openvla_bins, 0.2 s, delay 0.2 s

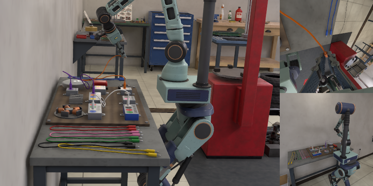R -98 -217 2259, 30 61 73, -43 -59 68, 10. Base. Camera 548, 5 -97 -25

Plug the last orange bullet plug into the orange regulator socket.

122 133 105 134 143 152 0 128 128 128
